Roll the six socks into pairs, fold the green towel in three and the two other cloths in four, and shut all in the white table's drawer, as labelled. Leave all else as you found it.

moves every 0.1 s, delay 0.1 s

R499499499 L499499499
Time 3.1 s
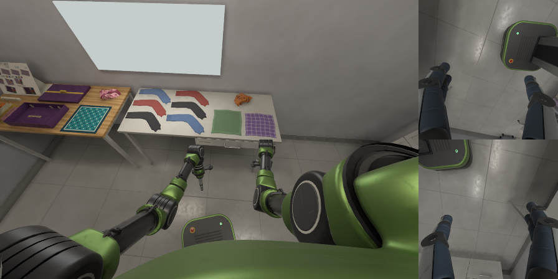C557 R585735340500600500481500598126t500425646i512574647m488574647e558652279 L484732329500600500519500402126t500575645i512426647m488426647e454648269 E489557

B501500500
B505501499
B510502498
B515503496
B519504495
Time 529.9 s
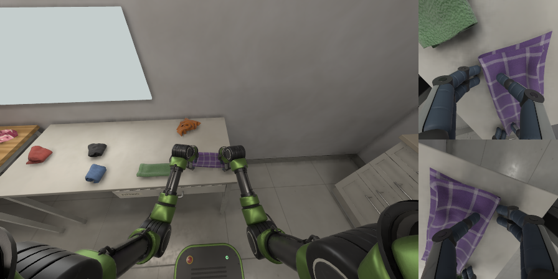C549 R522694370499600502546503411028t500477645i512522647m488522647e549655269 L475693371501600502542497591028t500523646i512478646m488478647e450653271 E497549

hold
hold
hold
Rt500505500i500495500m500495500 Lt500495500i500505500m500505500
hold
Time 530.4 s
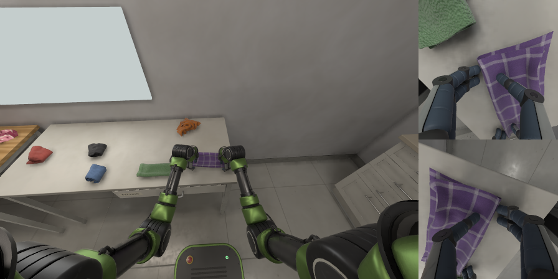C548 R522694370499600503546503411028t500477645i512522647m488522647e549655270 L475694372501600503542497591028t500523645i512478646m488478647e450653271 E497549

Ri500495500m500495500 Lt500495500m500505500
Rt500505500i500495500m500495500 Lt500495500i500505500m500505500
Rt500505500i500495500m500495500 Lt500495500i500505500m500505500
Rt500505500i500495500m500495500 Lt500495500i500505500m500505500
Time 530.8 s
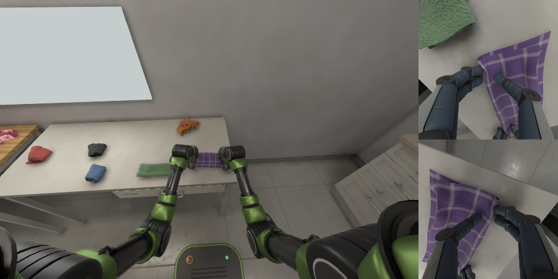C549 R522694370499600503546503411018t500482645i512517647m488518647e549655270 L475694372501600503542497591018t500518646i512483647m488483647e450653271 E497549

Rt500505500i500495500m500495500 Lt500495500i500505500m500505500
Rt500505500i500494500m500495500 Lt500494500i500505500m500505500
Rt500506500i500494500m500495500 Lt500494500i500505500m500505500
Rt500506500i500494500m500494500 Lt500494500i500505500m500506500
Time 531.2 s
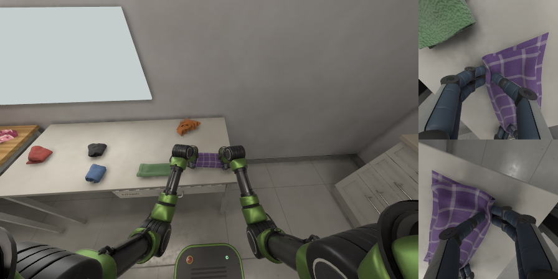C549 R522694370498600503546503411007t500487646i512511647m488511647e549655270 L475694372501600503542497591006t500512646i512489647m488489647e450653271 E497549

Rt500506500i500494500m500494500 Lt500494500i500506500m500506500
Rt500502499i500494499m500494499 Lt500493500i500506500m500506500
Rt500501499i500493499m500494499 Lt500498499i500506499m500506499
Rt500504498i500496499m500496499 Lt500496498i500503499m500503499
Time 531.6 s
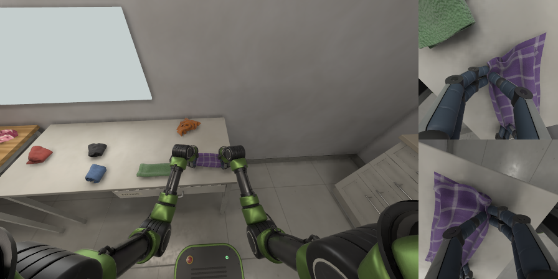C548 R522694370498600503546504411000t500489647i512506648m488507647e549655270 L475694372501600503542497591000t500509647i512493648m488494648e450653271 E497549

Rt500508497i500497498m500497498 Lt500491496i500506497m500506497
Rt500511496i500495497m500496498 Lt500488495i500508496m500508496
Rt500512496i500494497m500495498 Lt500487495
hold
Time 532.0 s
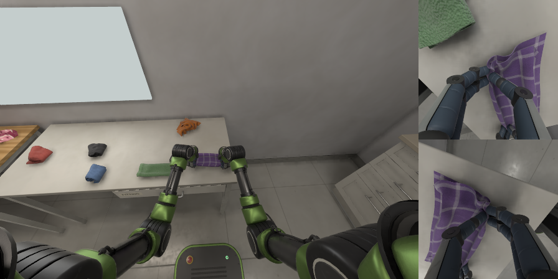C548 R522694370498600503546503411000t500490646i512504647m488505646e549655270 L475694372501600503542497591000t500509647i512494647m488495647e450653271 E497549

Rt500510496
Rm500494497
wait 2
R501497499t500514494i500491496m500492496 L499497499t500484493i500511495m500511495
R501493499t500515493i500490495m500490496 L499493499t500483492i500512494m500512494
R501487501 L499487500
R500482503 L500482501
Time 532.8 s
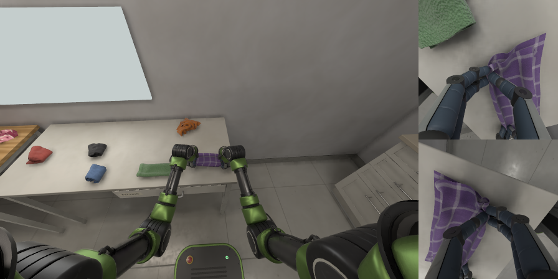C549 R522693370499600503546503411000t500491646i512504647m488505646e549655270 L475693372501600503542497591000t500508646i512494647m488495647e450653271 E497549

R500480505 L500480503i500512495
R500480506 L500479504
R500481508 L500481506
R500482509 L500482507
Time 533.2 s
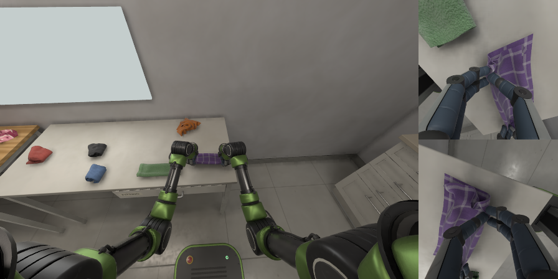C549 R522687372499600503546503411000t500492646i512504646m488504646e549654272 L475687373501600503542497591000t500507646i512495647m488495647e450652273 E497549

R499485508 L500485506
R499488506 L500488505
hold
hold
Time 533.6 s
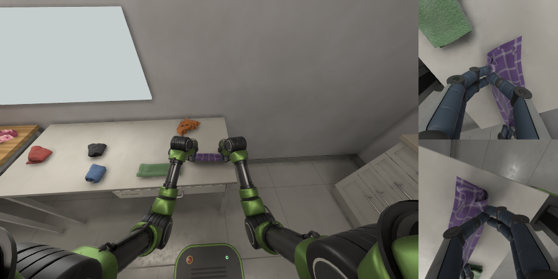C549 R522682374499600503546503411000t500492646i512504646m488504646e548653276 L475682375501600503542497591000t500507646i512495647m488495647e451651276 E497549

hold
R500499500
hold
hold
hold
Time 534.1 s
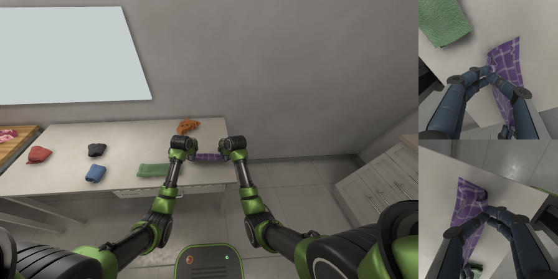C549 R522682375499600503546503411000t500492646i512504646m488504646e548652277 L475682375501600503542497591000t500507646i512495647m488495647e451650277 E497549

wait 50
R500495502 L499494502
R499489507500499500500 L498489506
R498483512500498500500 L497483511
R497480516 L497480514500501500500
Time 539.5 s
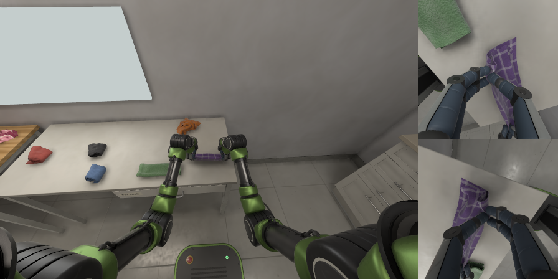C549 R522680376499600503546503411000t500492646i512504646m488504646e547652278 L475680377501600503542497591000t500507646i512495647m488495647e451650278 E497549

R497478519500498500500 L497478516
R497477520500498500500 L497477518
R498478521 L497479519500501500500
R499479522 L498479520
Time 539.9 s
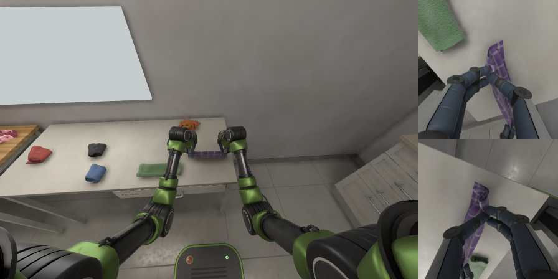C549 R521672384499600502548503412000t500492646i512504646m488504646e546648287 L474672383501600502543497590000t500507646i512495647m488495647e452646286 E497549

R499480523501499500500 L498480521
R499480523 L499480521
R499481523 L499481523501500500500
R499481524501500501500 L499481524
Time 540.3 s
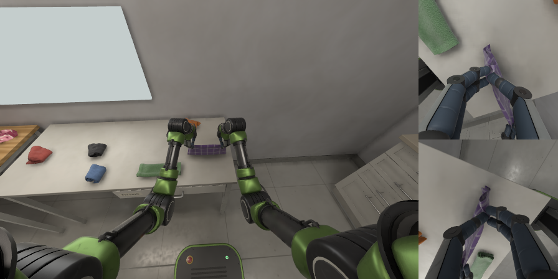C549 R520667390499600503549503413000t500492646i512504646m488504646e545644293 L473667390501600502543497590000t500507646i512495647m488495647e452643291 E497549

R500482525 L499483525
R500484525 L499484525501500499500
R500486526501500501500 L499486526502500499500
R499488526502500501500 L499488527
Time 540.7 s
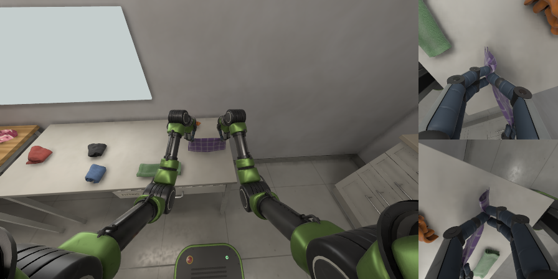C549 R520661400498600503549504413000t500492646i512504646m488504646e544638303 L473661399502600503543496590000t500507646i512495647m488495647e453635301 E497549

R499490527 L499490528502500499500
R499491528503500501500 L499491528503500499500
R499493529503500501500 L499493528503500499500
R499494528504500502500 L499494527504500499500
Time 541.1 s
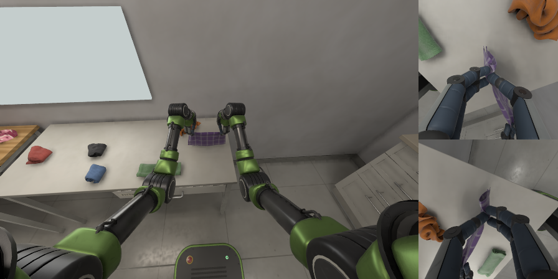C549 R520658408497600505549506413000t500492646i512504646m488504646e544633308 L473658408503600505543494590000t500507646i512495647m488495647e453631306 E497549

R499496523 L499496523503500499500
R500497516503500501500 L499497517503500499500
R500498509 L499498509502500499500
hold
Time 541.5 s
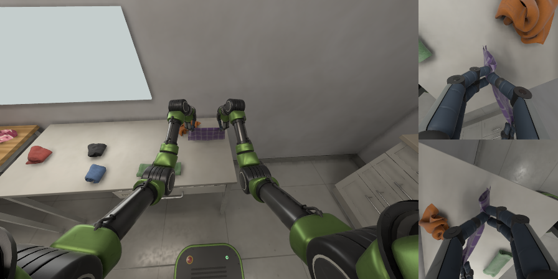C549 R520657416495600508549510413000t500492646i512504646m488504646e544628314 L472657416504600509543491590000t500507646i512495647m488495647e453625311 E497549

hold
hold
hold
hold
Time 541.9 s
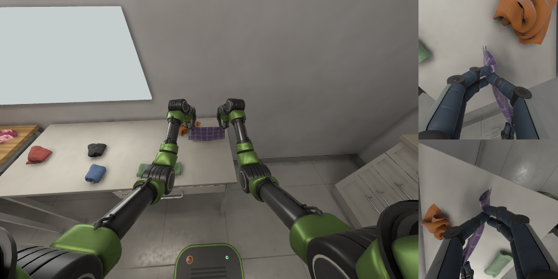C549 R520657417495599509549510413000t500492646i512504646m488504646e544627314 L472657416504600509543490590000t500507646i512495647m488495647e453625312 E497549

hold
hold
hold
hold
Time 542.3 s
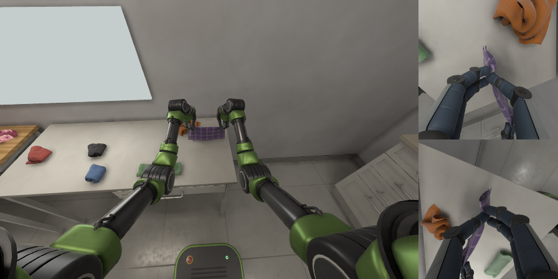C549 R520657417495599509549510413000t500492646i512504646m488504646e544628314 L472657416504600509543490590000t500507646i512495647m488495647e453625311 E497549

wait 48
R501499494 L500499494
R501500490 L500500489
R502501484501500501500 L500501483
R502502481 L499502480501500499500
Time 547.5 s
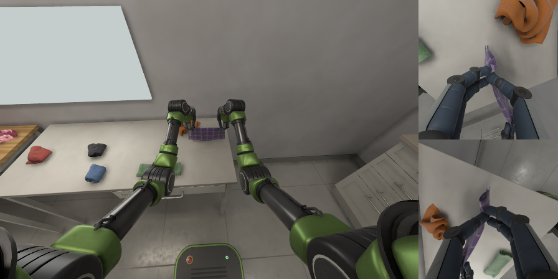C549 R520657415495599509549510413000t500492646i512504646m488504646e544629313 L472657414504600509543490590000t500507646i512495647m488495647e453626310 E497549

R502504479 L499503478502500499500
R501505478502500501500 L499506477502500499500
R501508478502500501500 L500508478502500499500
R501510479503500502500 L500511479503500499500
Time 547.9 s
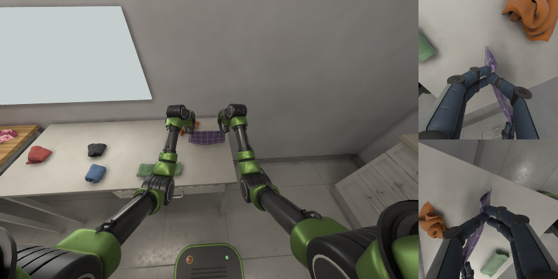C549 R520659409494599511549512414000t500492646i512504646m488504646e545634308 L472659408505599511543488589000t500507646i512495647m488496647e452632305 E497549

R501513481503500502500 L500513480504500498500
R501514482504500502500 L500514481504500498500
R501515482505500502500 L500514481505500497500
R501515481505500503500 L500514482505500497500
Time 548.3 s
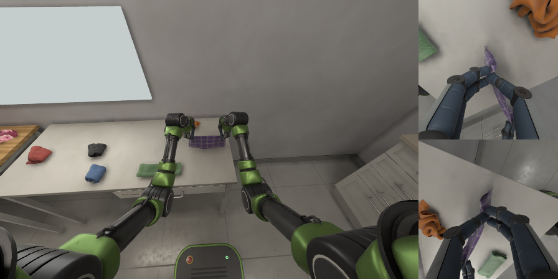C549 R520663403492599515548517414000t500492646i512504646m488504646e546640300 L472663401507599515543483589000t500507646i512495647m488496647e451639297 E497549

R501515481505500503500 L500515481506500497500
R501514481506500504500 L500515481506500497500
R501514481507500504500 L500515481506500497500
R501514480507500504500 L500514481507500497500
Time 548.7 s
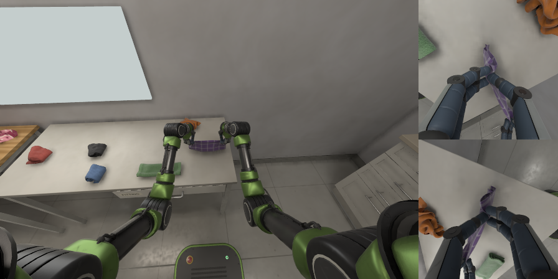C549 R521668397488597521548524415000t500492646i512504646m488504646e547646291 L473668396511597522542476587000t500507646i512495647m488496647e450645288 E497549

R501514481507500504500 L500514481507500497500
R501514481507500504500 L500514480507500497500
R501514481507500504500 L500514481507500496500
R501515480507500504500 L499515481507500496500
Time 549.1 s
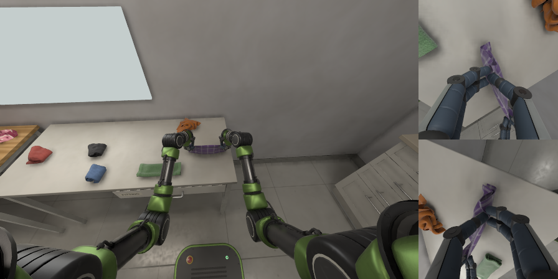C549 R521674391483594530546534418000t500492646i512504646m488504646e550652278 L473674389514594530541466585000t500507646i512495647m488496647e448651275 E497549

R501515481507500504500 L499515481508500496500
R501515481507500504500 L500515480508500496500
R501514481508500504500 L500514480508500496500
R501514480508500504500 L500514481508500496500
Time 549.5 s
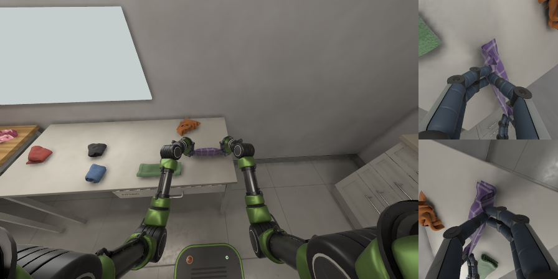C549 R521678386480591536545541421000t500492646i512504646m488504646e551655270 L473678384518591538539458582000t500507646i512495647m488496647e447654267 E497549

R502514480508500504500 L500514481508500496500
R502514480508500505500 L500514480508500496500
R502514481508500505500 L500515480508500496500
R501514481508500505500 L500514480509500496500
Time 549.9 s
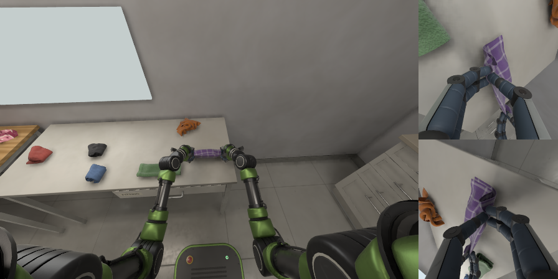C549 R521683379474585545542552426000t500492646i512504646m488504646e553657256 L473683378523586546537448577000t500507646i512495647m488496647e445657253 E497549

R501514481508500505500 L500514480509500496500
R501514480509500505500 L500514480509500496500
R501513480509500505500 L500513480509500496500
R501513479509500505500 L500512479509500496500
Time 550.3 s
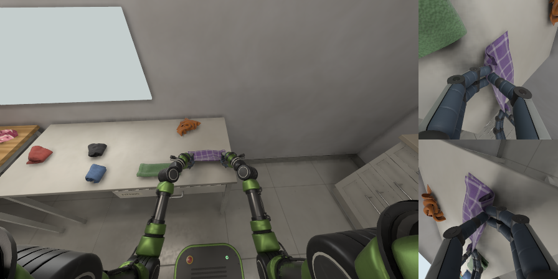C548 R521687374470580552539560430000t500492646i512504646m488504646e554658248 L473687373526580554535440572000t500507646i512495647m488496647e444658245 E497549

R501511478508500504500 L500511478508500496500
R501509478507500504500 L500509478508500496500
R501506481506500503500 L500506482506500497500
R501503486504500503500 L500504486505500498500
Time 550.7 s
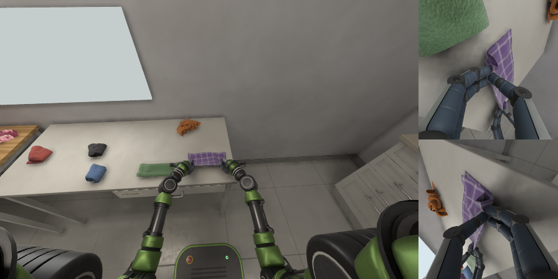C548 R522691367467573559536568436000t500492645i512504646m488504646e555657238 L473691366530573561532432566000t500507646i512495647m488496647e443658235 E497549

R501501492
L500501496
R500500499501500500500
hold
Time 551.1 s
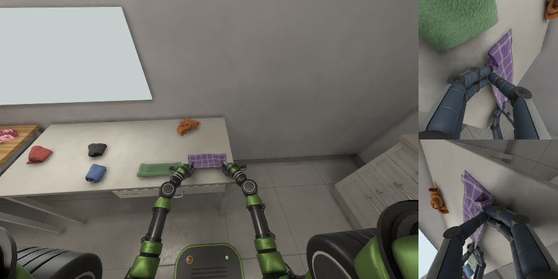C548 R522692365465571561535570438000t500492645i512504646m488504646e555657234 L473692364530571563531430564000t500507646i512495647m488496647e443657231 E497549

hold
hold
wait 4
R501499499499500499500t500512494i500491496m500492496 L500498499499500500500t500486493i500510495m500510495
R501498498498500499500t500504497i500499498m500500498 L500498498498500501500t500495496i500502497m500502497
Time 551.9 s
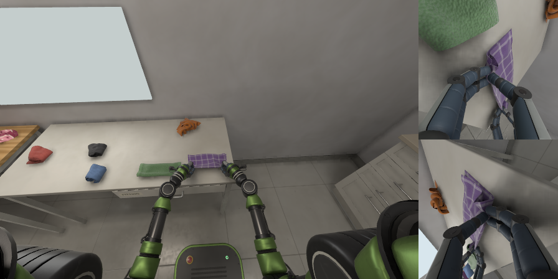C548 R522692365465571561535570438000t500492645i512504646m488504646e555657234 L473692363530571563531430564000t500507646i512495647m488496647e443657231 E497549

R501497498497500499500t500493500i500510500m500511500 L500497498497500501500t500508499i500490499m500490499
R500498498497500499500t500487500i500515500m500516500 L499498498497500501500t500514500i500485500m500485500
R500498498497500498500t500486501i500516501m500516501 L499498499497500501500t500515501i500485501m500484501
R500498498497500498500t500492501i500510501m500509501 L500498499497500501500t500509501i500491501m500491501
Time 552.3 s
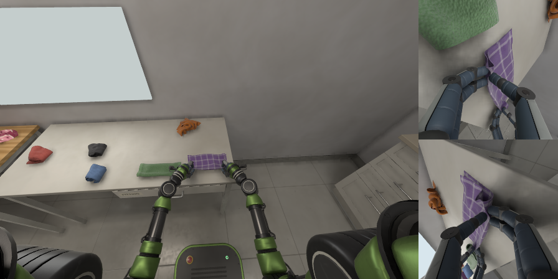C548 R522691365466573559536568436007t500487645i512511646m488511646e555657234 L473691363530573561532432566006t500512645i512489646m488489646e443657232 E497549

R500497499497500498500t500497500i500504500m500503500 L500497499497500502500
L500497498497500502500
R500498499498500499500
hold
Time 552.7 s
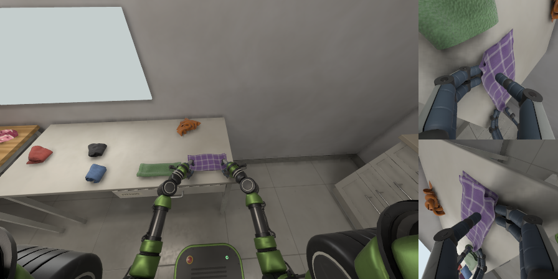C548 R522691364468576557537565434024t500479645i512520646m488520647e555657235 L473691363528576559533435568024t500521646i512480647m488480647e443657232 E497549

hold
hold
hold
R500500498497500498500 L501499498497500501500
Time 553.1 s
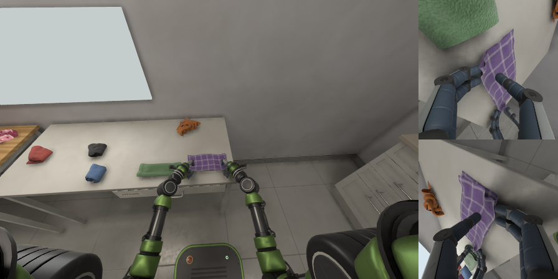C548 R522691364468576556537564433024t500479645i512520646m488520646e555657235 L473691363528577558534436569024t500521646i512480647m488480647e443657232 E497549

R500500497493500496500 L501499497493500503500
R500499495489500493500 L501499495488500506500
R500499493486500492500 L500499493485500508500
R501498491484500491500 L499499491483500508500
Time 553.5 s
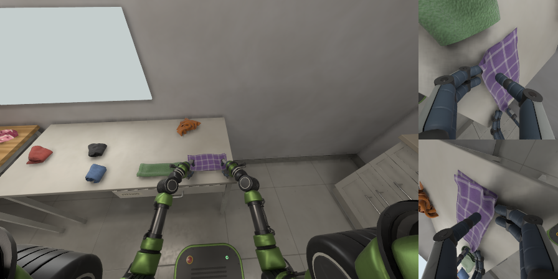C548 R522691363473584548541555427024t500479645i512520646m488520646e555657238 L473691361524584549537445575024t500521646i512480647m488480647e443657235 E497549

R502498490483500490500 L498498490482500509500
R502498488482500490500 L499499488482500509500
R502497487483500490500 L499498487482500509500
R502495488485501491500 L499495488484499507500
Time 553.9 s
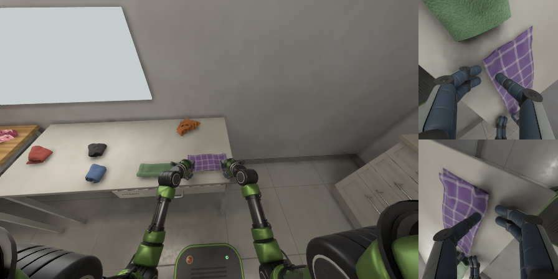C548 R523691360481593533546538420024t500479645i512520646m488520646e555658242 L473691358516593534541463583024t500521646i512480647m488480647e444658239 E497549

R502491489487501493500 L498491489487499506500
R503487492491500495500 L498487492491500504500
R503484495494500497500 L497484495494500503500
R503483497 L497483497
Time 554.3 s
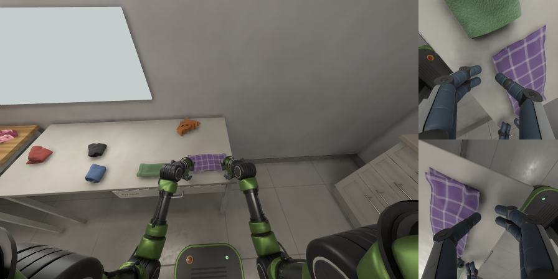C548 R524688356489598519548522415024t500479645i512520646m488520646e554658248 L472688354510598520543478588024t500521646i512480647m488480647e445658245 E497549

R502482498 L497482498
R503482499 L497482499
R503483501 L497482500
R503483503 L497483502
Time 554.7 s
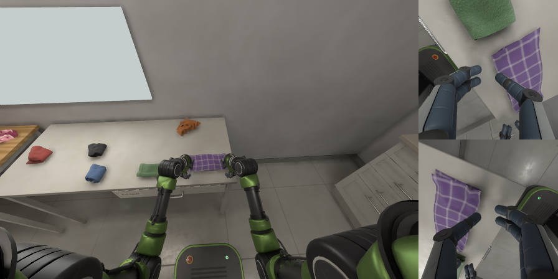C548 R525683356490598518548521415024t500479645i512520646m488520646e554658249 L471683354509598518542480588024t500521646i512480647m488480647e445658247 E497549

R503484505 L497484504
R503484506 L497485506
R503485508 L496485508
R503486509 L496485509
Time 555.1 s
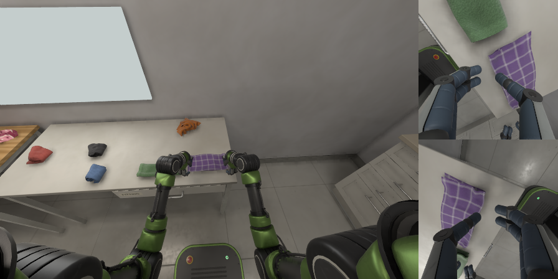C548 R526677357490598518548521415024t500479645i512520646m488520646e553658252 L470678356509598518542480588024t500521646i512480647m488480647e445657250 E497549

R503487509 L496487510
R503489508 L497489508
R502492506 L498492506
hold
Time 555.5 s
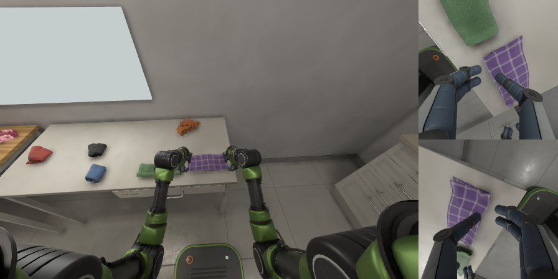C549 R527674360490598518548521415024t500479645i512520646m488520646e553657257 L469674359509598518543480588024t500521646i512480647m488480647e446657254 E497549

hold
L500499500
hold
R500499500
hold
R501499502499498499500t500496500i500504500m500504500 L502499500499502501500t500504500i500496500m500496500
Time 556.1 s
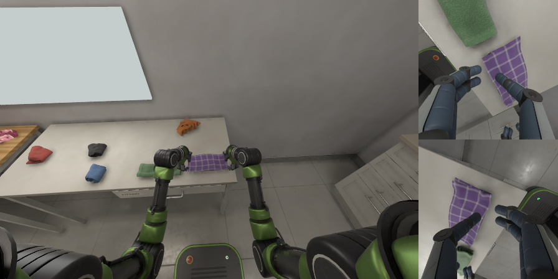C548 R527673361490598518548521415024t500479645i512520646m488520646e553657258 L469673360509598518543480588024t500521646i512480647m488480647e446657256 E497549

R503500504499494499500 L505499501499506501500
R504501509498488499500t500497500 L510500502498511501500
R506503514498483499500 L514501503497516502500
R507503517497480498500 L517502505497519502500
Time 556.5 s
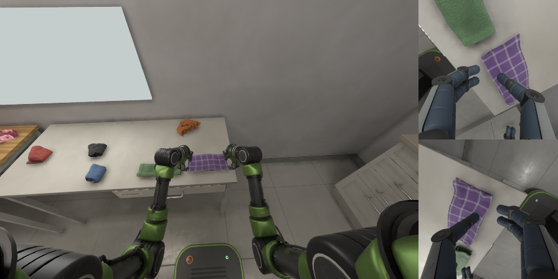C548 R528673363490598515555519418031t500475645i512524646m488523646e552656263 L471673360509598516549482585031t500525646i512476647m488476647e446656259 E497549

R508503519497479497500 L519502506497520502500
R508503519497479497500 L519504505497520502500
R508503519498479497500 L519504505497520503500
R508503518498479497500 L519504505497520503500
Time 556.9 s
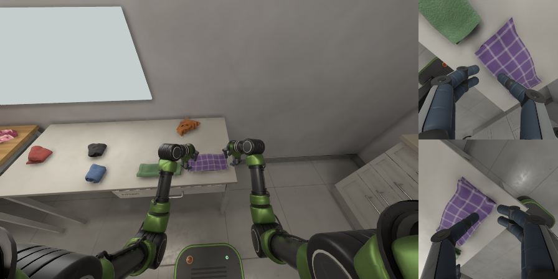C549 R530674369490599510571515431031t500475645i512524646m488524646e553655271 L476674362509599511565486574032t500525646i512476647m488476647e447655264 E497549

R507503518498478497500 L519505505497521503500
R507503518498478497500 L520506505497521503500
R507503518498478497500 L519508505498520503500
R507503518499479497500 L519509505498520503500
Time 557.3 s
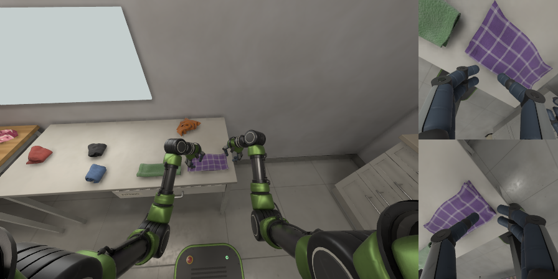C549 R533676376491600505588510453031t500475645i512524646m488524646e554650284 L483676364507600505583492555032t500525646i512476647m488476647e450652273 E497549

R507503518499479497500 L519511504498520503500
R507503519499479497500 L519513504498520504500
R507502519499479496500 L519516504499520504500
R507502518499479496500 L519518505499520504500
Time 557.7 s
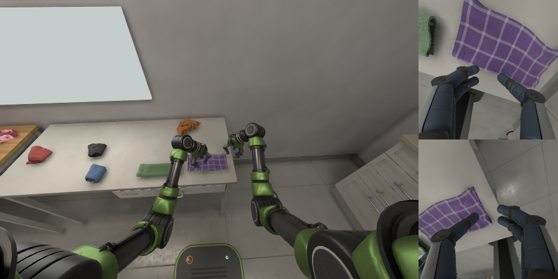C549 R535678382494600502597506476031t500475645i512524646m488524646e555645294 L489680365503600501594496534032t500525646i512476647m488476647e453649278 E497549

R507503518500478496500 L520520505499521504500
R507502516500480497500 L517517504499518503500
R505502513500485497500 L514514502500515502500
R503500508500490498500 L509509501500509501500
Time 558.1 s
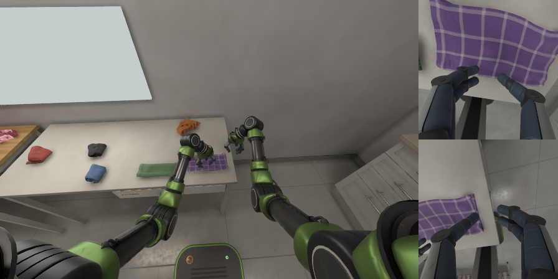C549 R537679387498600500600502497031t500475645i512524646m488524646e555640301 L495686367499600500599501514032t500525646i512476647m488476647e455647282 E497549

L504505500500505501500
R500499500
hold
L500499499
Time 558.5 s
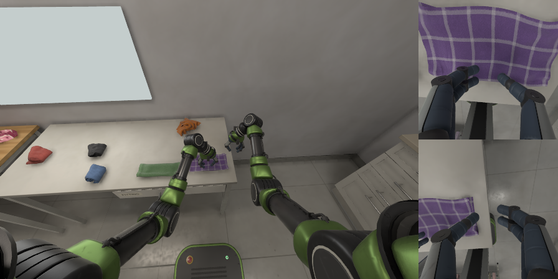C549 R538679389500600500600500506031t500475645i512524646m488524646e555637305 L497689367498600500600502506032t500525646i512476647m488476647e457646284 E497549

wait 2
L500501499
L500504499
L500507498
L500509498500500501500
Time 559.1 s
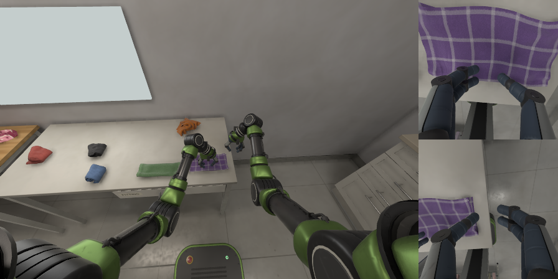C549 R538679389500600500600500506031t500475645i512524646m488524646e555637305 L497689367498600500600502506032t500525646i512476647m488476647e457646284 E497549

L500510498
L499509499
L499508499
L499506499
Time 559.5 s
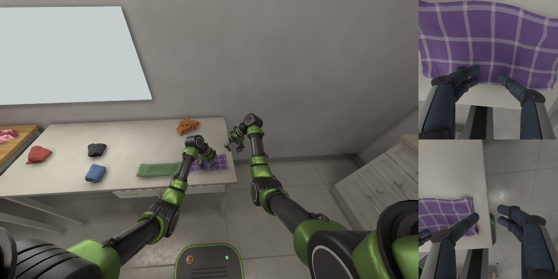C549 R538679389500600500600500506031t500475645i512524646m488524646e555637305 L497692367497600499600503506032t500525646i512476647m488476647e457646284 E497549

hold
hold
hold
Lt500495500i500506500m500505500
